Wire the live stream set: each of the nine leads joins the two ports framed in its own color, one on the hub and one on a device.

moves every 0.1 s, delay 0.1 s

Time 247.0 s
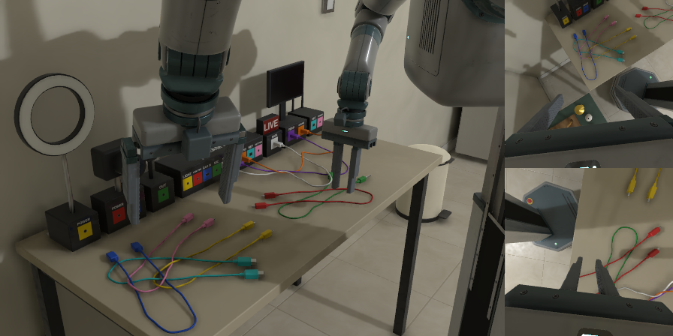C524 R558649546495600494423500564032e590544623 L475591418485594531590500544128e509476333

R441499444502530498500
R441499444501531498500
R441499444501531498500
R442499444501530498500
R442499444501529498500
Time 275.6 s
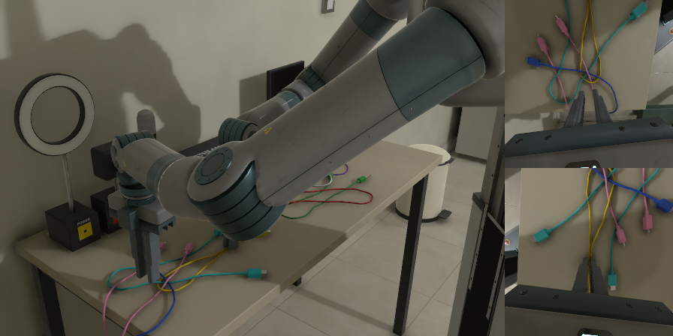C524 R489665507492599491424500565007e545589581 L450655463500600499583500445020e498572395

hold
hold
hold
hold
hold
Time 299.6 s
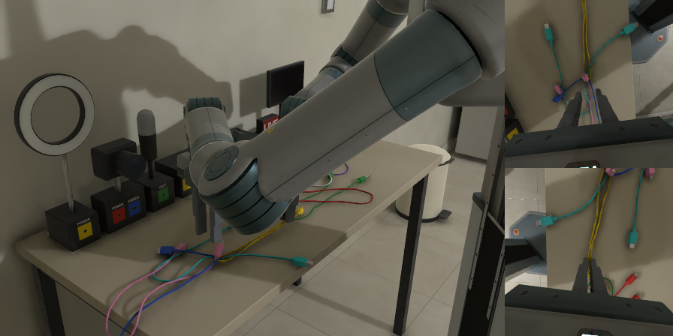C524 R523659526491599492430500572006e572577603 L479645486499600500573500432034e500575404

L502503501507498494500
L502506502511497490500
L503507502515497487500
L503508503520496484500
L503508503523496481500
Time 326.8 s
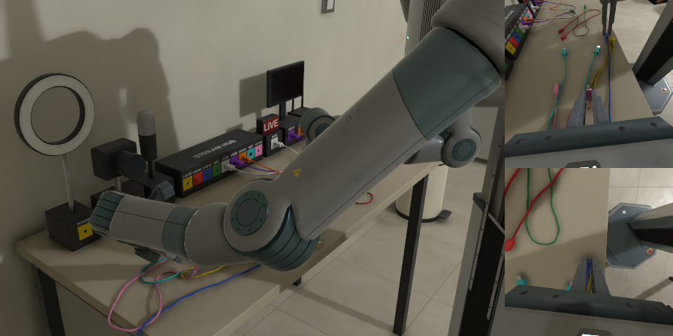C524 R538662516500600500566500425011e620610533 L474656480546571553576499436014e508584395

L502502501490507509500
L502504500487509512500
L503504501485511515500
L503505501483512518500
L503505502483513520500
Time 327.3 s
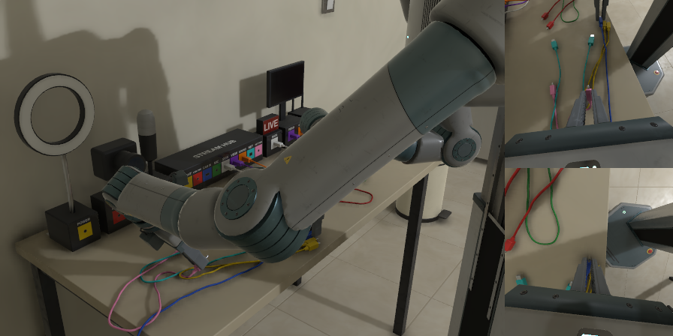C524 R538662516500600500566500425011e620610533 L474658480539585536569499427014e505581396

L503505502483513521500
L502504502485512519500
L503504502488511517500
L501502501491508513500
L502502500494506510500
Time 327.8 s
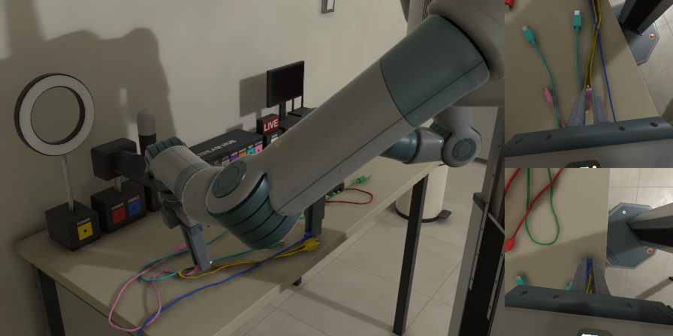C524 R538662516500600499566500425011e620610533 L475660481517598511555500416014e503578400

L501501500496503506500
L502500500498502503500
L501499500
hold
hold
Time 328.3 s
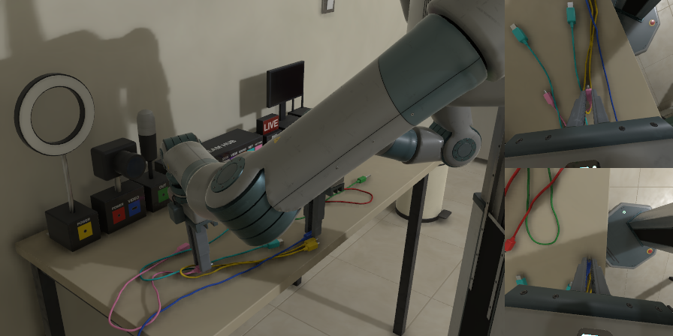C524 R538662516500600499566500425011e620610533 L475661481510599506551500414014e502578401

L498500499497502505500
L495502500495504510500
L494504500493506513500
L494506500494505512500
L496507499496504508500
L498507500
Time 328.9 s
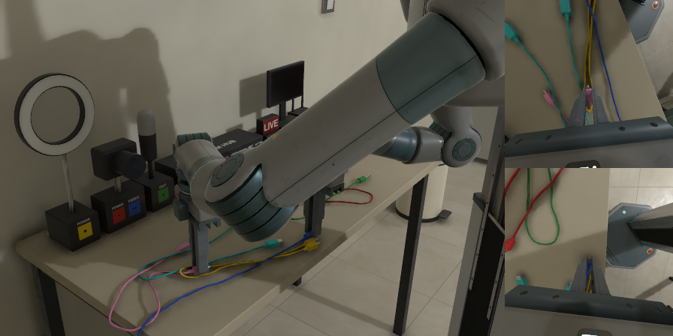C524 R538662516500600499566500425011e620610533 L474662482499600499547500412014e502577404

L500506499
L500505500500500500516
hold
hold
hold
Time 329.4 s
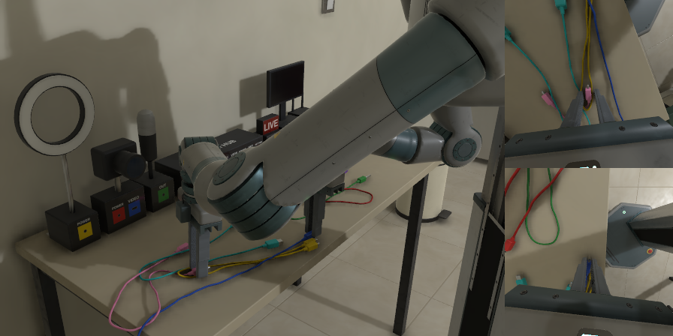C524 R538662516500600500566500425011e620610533 L473664481495600497545500411029e502578405

L501502500500500500514
hold
hold
hold
L501501501
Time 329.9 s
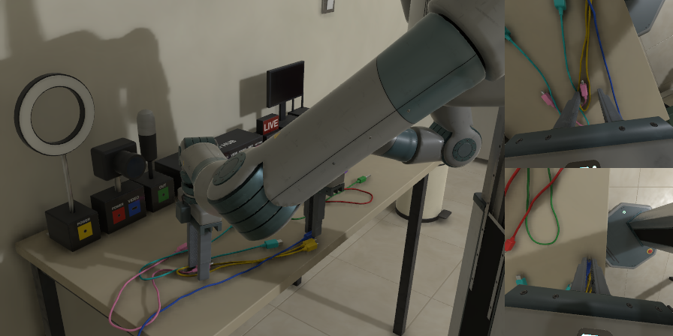C524 R538662516500600500566500425011e620610533 L473664481495600497545500411043e502578405

L501496501
L500489500500500500497
L496480499502500498500
L491473496503500495500
L487472493504500493497
L485476492504500492500
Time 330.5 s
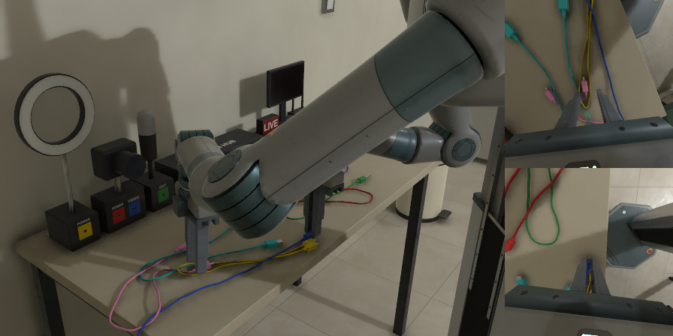C524 R538662516500600499566500425011e620610533 L471659481497600499545500411040e501576403

L488484493503500494497
hold
L499497499501500499497
hold
L501499500500500500497
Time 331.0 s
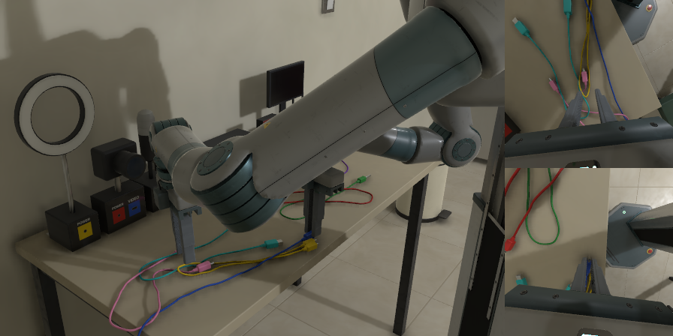C524 R538662516500600500566500425011e620610533 L467653479505600503545500411031e498572401

hold
L501499499500500500496
L500500502499494501500
L497502506498485502497
L496506509498478503500
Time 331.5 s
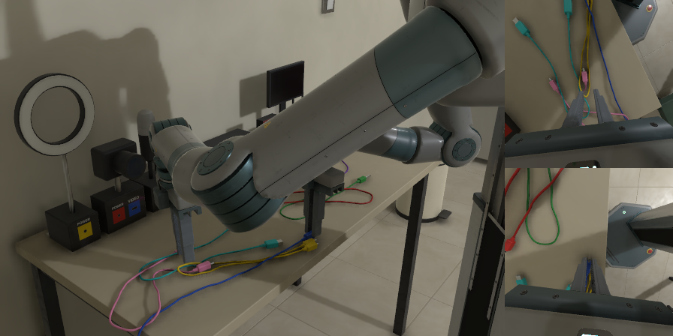C524 R538662516500600499566500425011e620610533 L467653479505600503545500411024e498572401

L495511510497477504500
L496515508498481503500
L498518506498487502500
L499517502
L501514500500497501497
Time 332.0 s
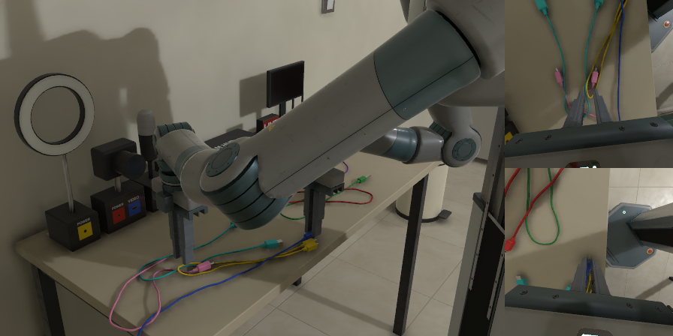C524 R538662516500600499566500425011e620610533 L465658483501600500569499428021e501575407

L501509500
L501504499500500501497
hold
L500499499500500500497
hold
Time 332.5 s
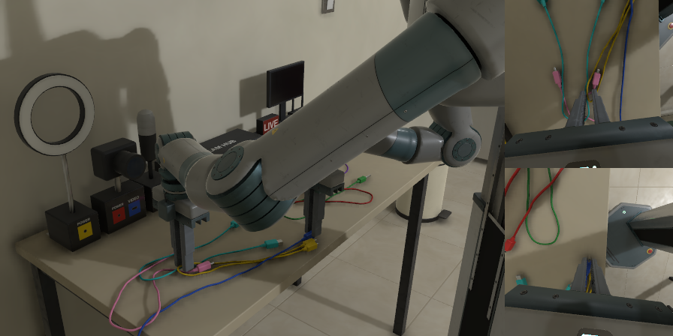C524 R538662516500600499566500425011e620610533 L465662483500600499571500429016e502577409

L500499500500500500497
hold
L501499500500500500497
hold
L501499499500500500497
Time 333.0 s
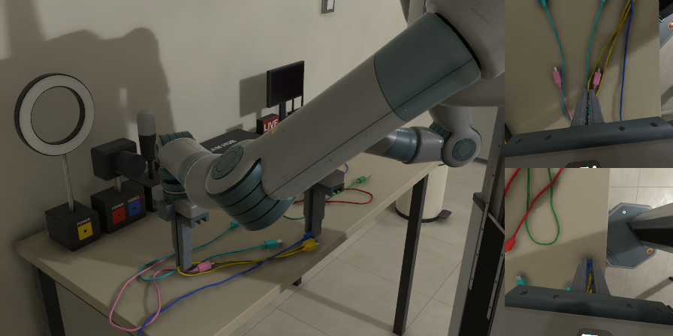C524 R538662516500600499566500425011e620610533 L465662483500600499571499429004e502577409

hold
hold
L501499499500500500506
hold
L501499499501500500506
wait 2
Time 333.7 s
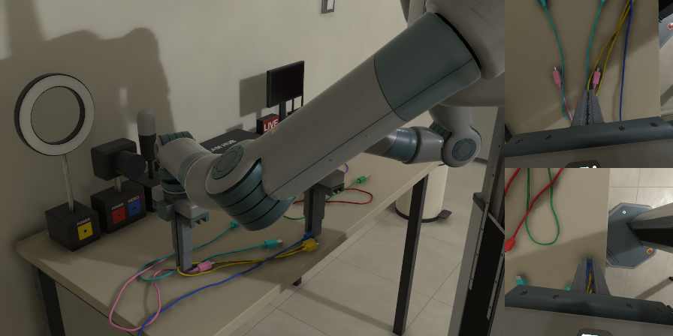C524 R538662516500600499566500425011e620610533 L465662483500600499571499429003e502577409

hold
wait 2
R502495500500500500506 L501494500
R503490500 L502489499
R504484501 L502482499
R504481501 L504478498
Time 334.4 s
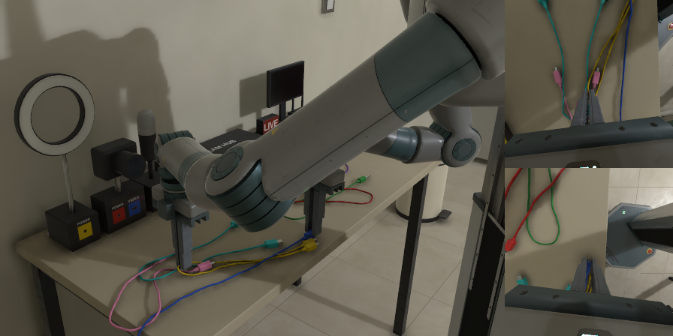C524 R538661516500600499566500425011e620610533 L465661483500600500571500429003e502577408

R504479501501500499506 L509474498500503500500
R504478501 L515474497499505500500
R504480500e494502502 L518480497499506500500
R503483500500500500500e494501507 L519488498500505500500
R499485499500500501500e484499539 L518494498500505500500
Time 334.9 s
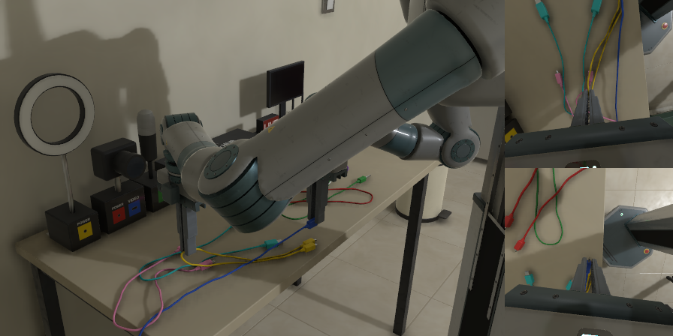C524 R540652517500600500566500425011e619610532 L469651482500600500568500426003e500575404

R500486500e472494575 L518497499500505500500
R504485502e465489586 L520503499500506499500
R508486503499500499500e472488567 L523510501500507499500e504505497
R507489502e483492537 L520511501500506499500
L513507500500504500500
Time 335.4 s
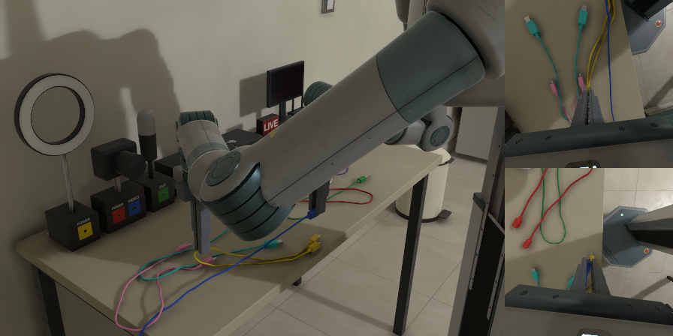C524 R540646517499600501566501425011e611607556 L476651482500600500562500421003e501576401

hold
hold
L500499499
hold
hold
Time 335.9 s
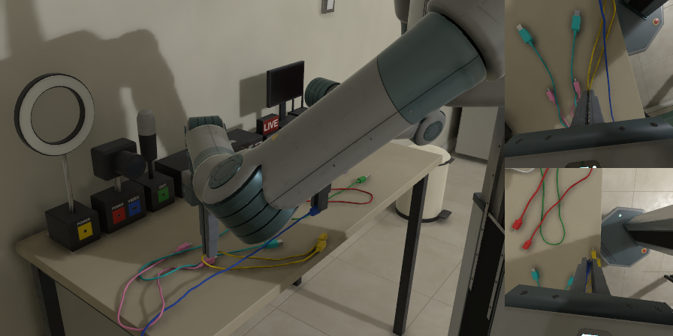C524 R541645517500600500566500425011e609606560 L480653482500600500559500419003e501577401

hold
hold
hold
hold
hold
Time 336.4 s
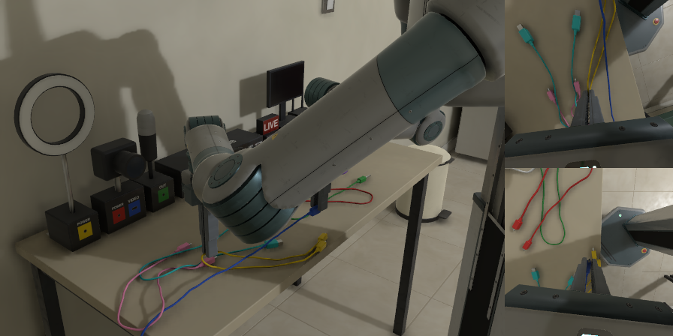C524 R541645517500600500566500425011e609606560 L479653482500600499559500419003e501577401

hold
L504503498
L507507497
L511512496
L513514495
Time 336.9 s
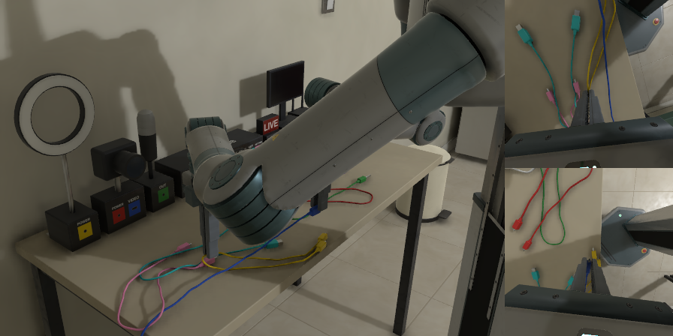C524 R541645517500600500566500425011e609606560 L480654482500600499559499419003e502577401

L515516495501499501500
L515516495
L513514495
L510511496500499500511
L507507497
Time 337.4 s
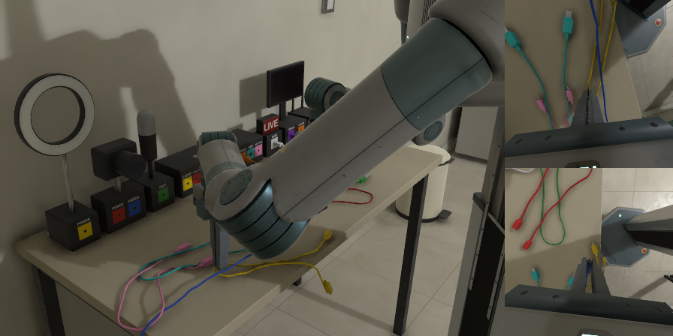C524 R541645517500600500566500425011e609606560 L485661480499600500560501420003e506581398

hold
hold
hold
L501497499
L501493499
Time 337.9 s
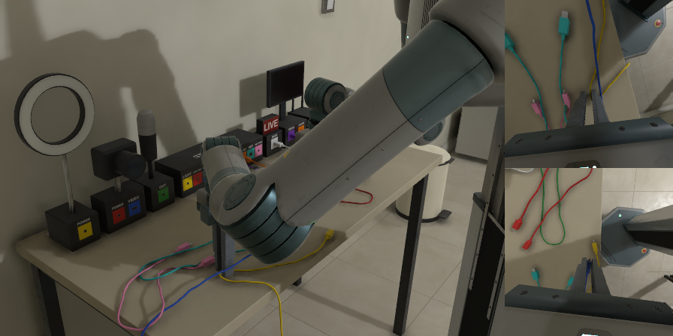C524 R541645517500600500566500425011e609606560 L487663480500600500560500420014e507582398

L501486499
L500481501500500500507
L495478507501499499500
L489480514502497498509
L483484521502495497500
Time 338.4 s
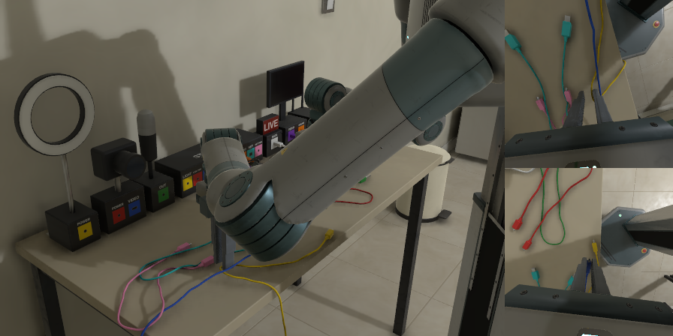C524 R541645517500600500566500425011e609606560 L487658480500600500560500420021e505581398

L480489524502494497500
L482493522502495498500
L487496517
L493498510501498500500
hold
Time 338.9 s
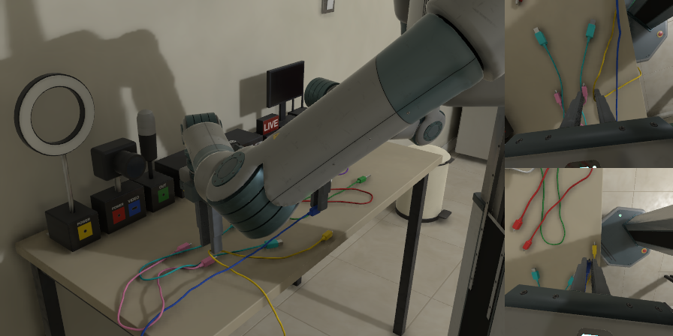C524 R541645517500600500566500425011e609606560 L479653489504600503565500424028e502578406

hold
hold
hold
hold
hold
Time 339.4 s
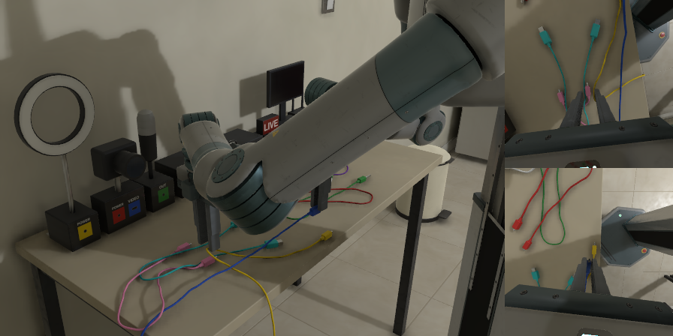C524 R541645517500600500566500425011e609606560 L478653490503600503566500425028e502577408

hold
hold
hold
hold
L503500498500500500497
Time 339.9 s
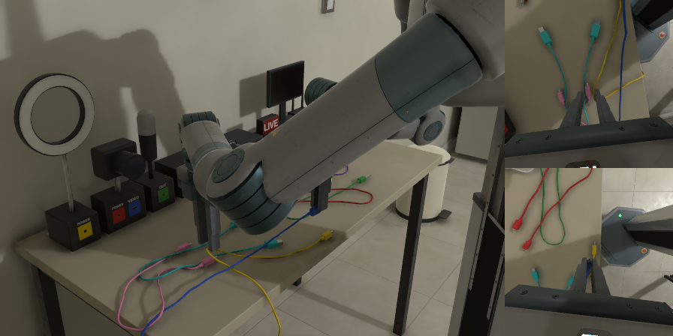C524 R541645517500600500566500425011e609606560 L478653490503600503566500425028e502577408

L504501497
L504501496500500500497
hold
L502500498500500500497
hold
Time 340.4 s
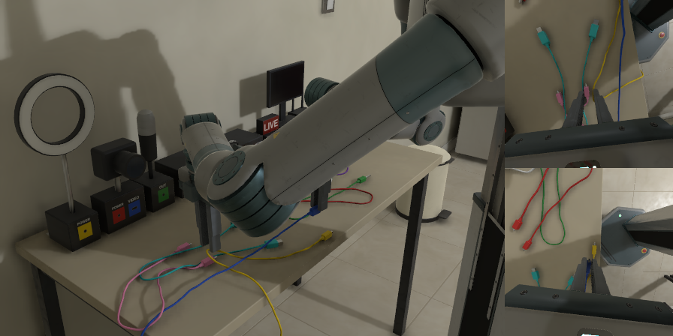C524 R541645517500600500566500425011e609606560 L479654490503600503566500425023e502578407

L501499499500500500497
hold
L501499499500500500497
hold
L501499500500500500497
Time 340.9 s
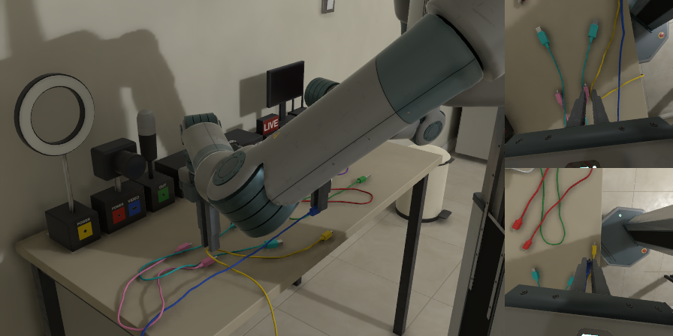C524 R541645517500600500566500425011e609606560 L479654490503600503566500425014e503578407

hold
L501499500500500500497
L500499499
L500499499501500500497
hold
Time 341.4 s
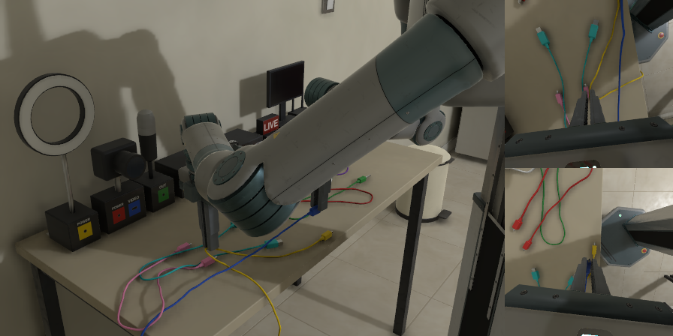C524 R541645517500600500566500425011e609606560 L479654490504600503566500425006e503578407

hold
hold
hold
L501499499500500501506
hold
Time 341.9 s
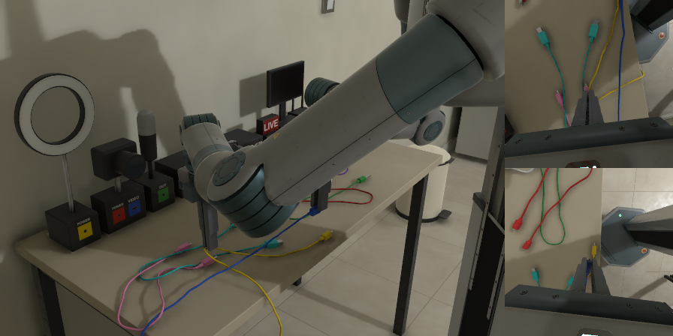C524 R541645517500600500566500425011e609606560 L479654490504600504566500425003e503578407

L501499499500500500506
hold
hold
hold
hold
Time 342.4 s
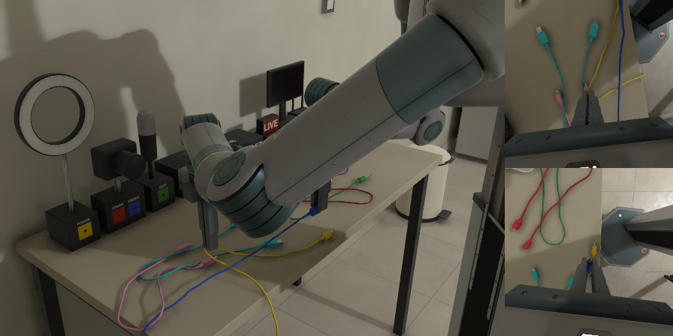C524 R541645517500600500566500425011e609606560 L479654490504600504566500425003e503578407

hold
hold
hold
hold
hold
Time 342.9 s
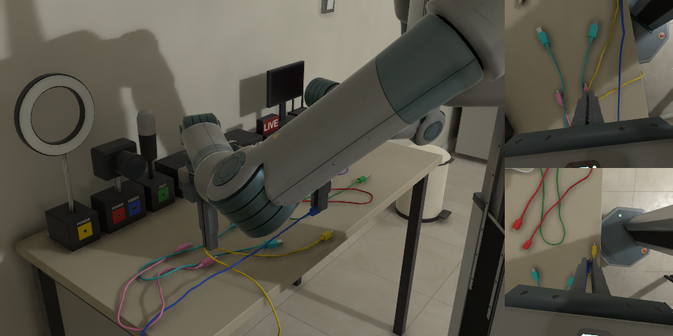C524 R541645517500600500566500425011e609606560 L479654490504600504566500425003e503578407

hold
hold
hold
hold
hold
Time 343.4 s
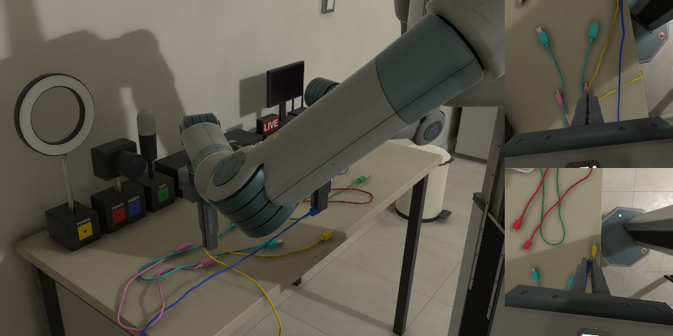C524 R541645517500600500566500425011e609606560 L479654490504600504566500425003e503578407

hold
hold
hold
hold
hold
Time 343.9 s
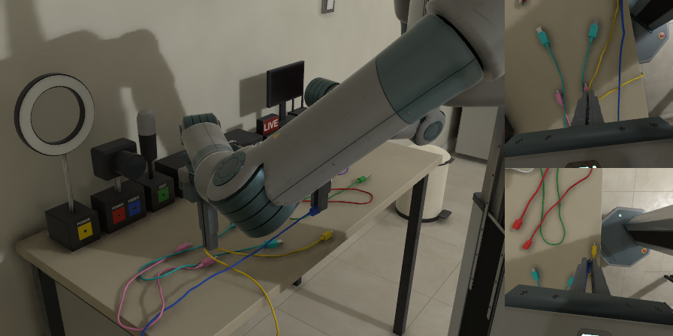C524 R541645517500600500566500425011e609606560 L479654490504600504566500425003e503578407

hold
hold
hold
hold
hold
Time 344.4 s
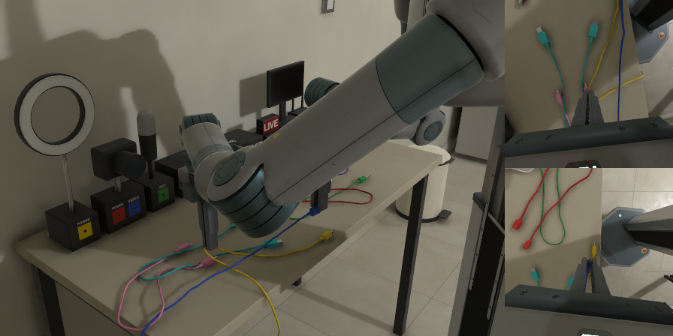C524 R541645517500600500566500425011e609606560 L479654490504600504566500425003e503578407

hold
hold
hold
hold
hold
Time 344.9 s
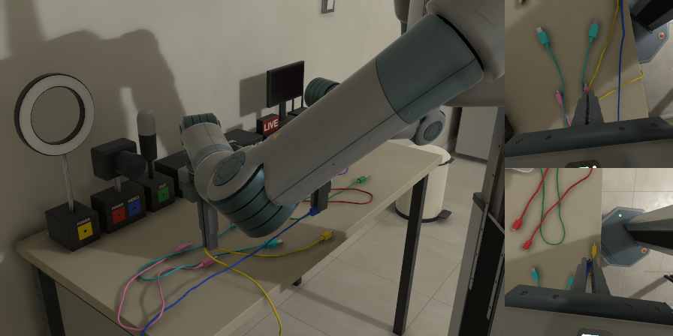C524 R541645517500600500566500425011e609606560 L479654490504600504566500425003e503578407

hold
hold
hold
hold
L497496502500499500500
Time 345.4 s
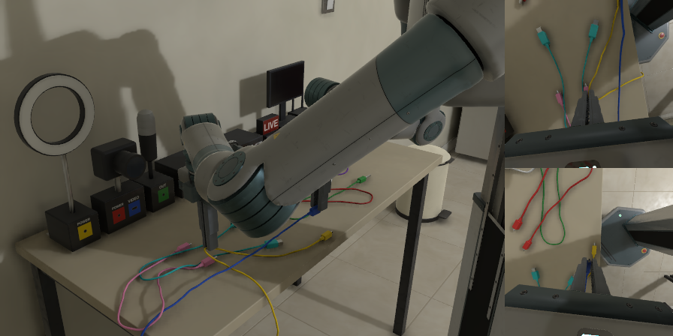C524 R541645517500600500566500425011e609606560 L479654490504600504566500425003e503578407

L491493506500496501500
L484488510500493501500
L479484514500489501500
L473480518499485501500
L469477520499480501500
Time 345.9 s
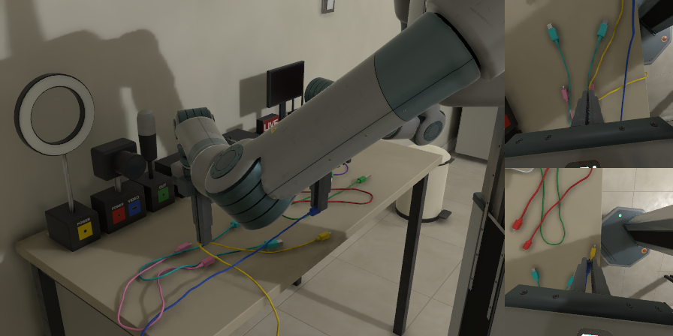C524 R541645517500600500566500425011e609606560 L475651493503600504571500430003e501576410

L466475523499477501500
L466473523500474501500
L468470523500472501500
L471467521499470501500
L476462520499469501500
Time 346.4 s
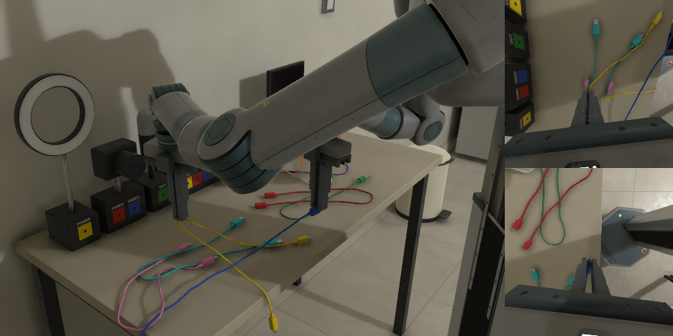C524 R541645517500600500566500425011e609606560 L461641502502600503590500457003e498569424

L481459519499469501500
L487455516499470501500
L492453514499471501500
L497451511499473500500
L501451510499474500500e493477514
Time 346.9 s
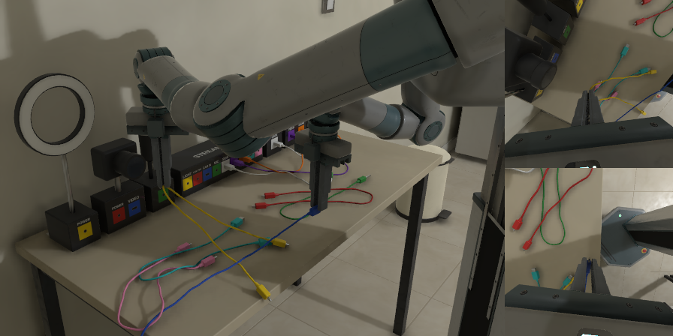C524 R541645517500600500566500425011e609606560 L453624510500600502600500500003e496560435

L503450509499477500500e489471510
L506450510499480500500e486465506
L508450509500486500500e483461503
L510451509500491499500e484458501
L512451509e485456501
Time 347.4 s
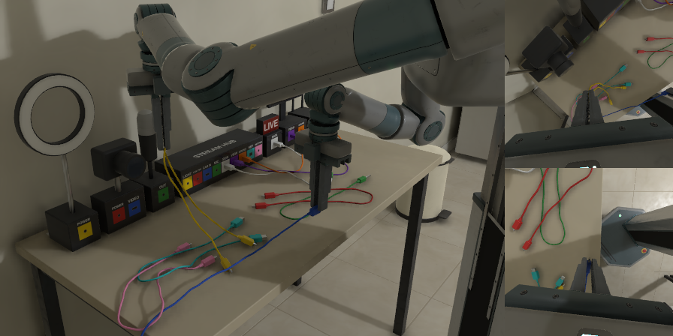C524 R541645517500600500566500425011e609606560 L454604515499600500595501532003e491548438

L514452509500498499500e486453502
L516453509e488452501
L516455508e490453502
L515460507e493459504
R501499499 L514466506e496467503
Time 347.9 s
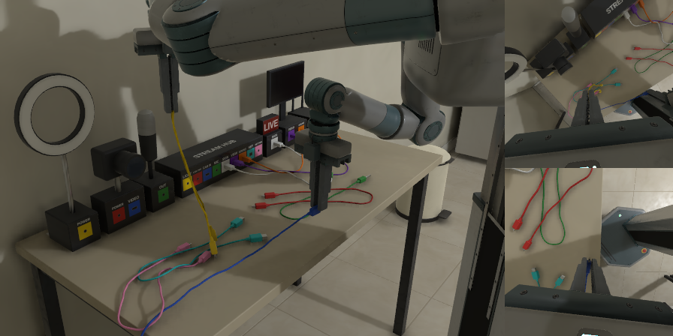C524 R541645517500600500566500425011e609606560 L459584519499600500593501536003e485529438

L511473504e498475502
L508480503e499481503
L505488501e499486502
Le500493502
L502497499
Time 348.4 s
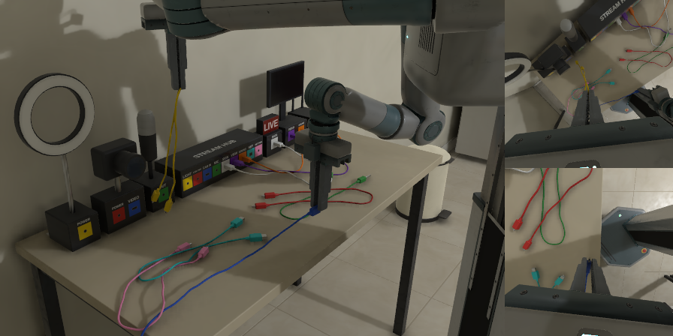C524 R541645517500600500566500425011e609606560 L463574521500600500593500536003e484518439

hold
hold
hold
hold
hold
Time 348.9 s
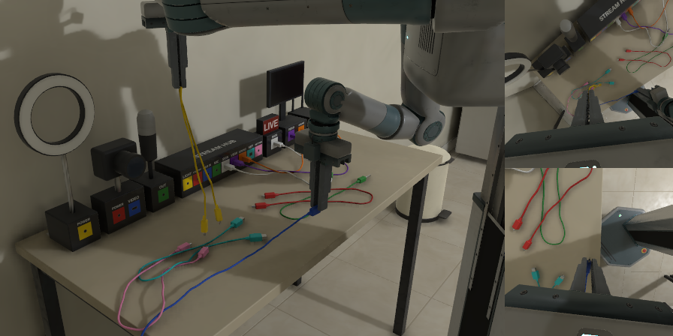C524 R541645517500600500566500425011e609606560 L463573521500600500593500536003e484517439

hold
hold
hold
hold
hold
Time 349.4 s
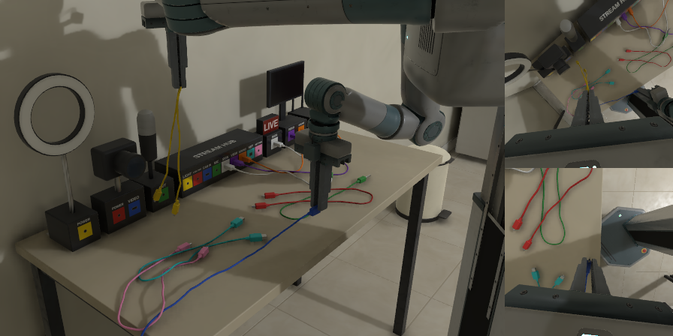C524 R541645517500600500566500425011e609606560 L463573521500600500593500536003e484517439

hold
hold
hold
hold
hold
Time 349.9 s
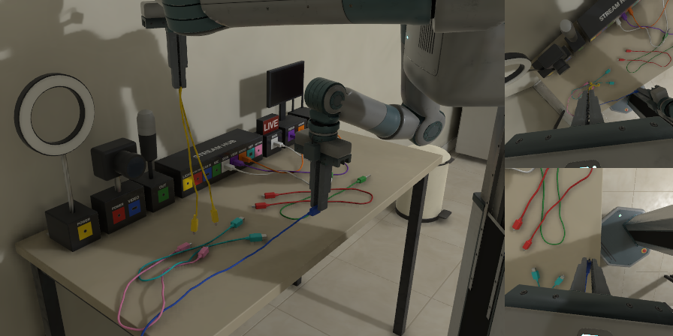C524 R541645517500600500566500425011e609606560 L463573521500600500593500536003e484517439

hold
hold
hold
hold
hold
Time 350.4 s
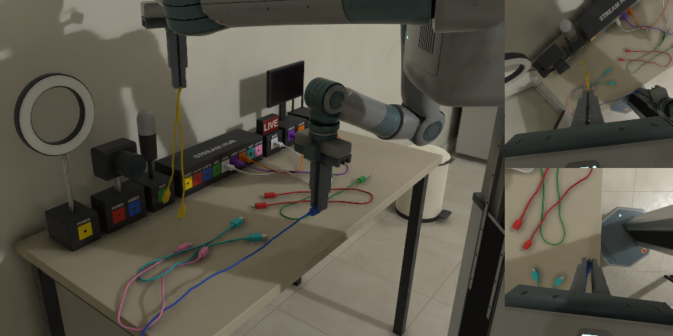C524 R541645517500600500566500425011e609606560 L463573521500600500593500536003e484517439

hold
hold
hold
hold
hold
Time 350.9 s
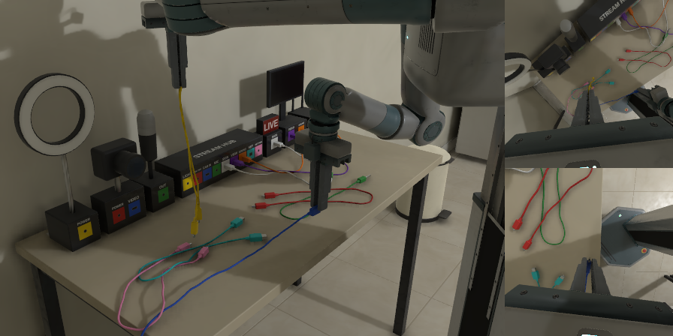C524 R541645517500600500566500425011e609606560 L463573521500600500593500536003e484517439

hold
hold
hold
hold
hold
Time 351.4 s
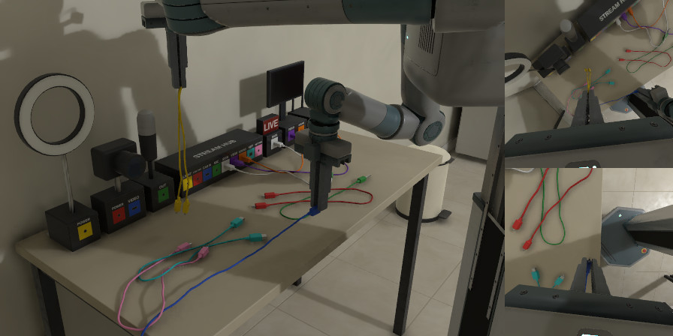C524 R541645517500600500566500425011e609606560 L463573521500600500593500536003e484517439

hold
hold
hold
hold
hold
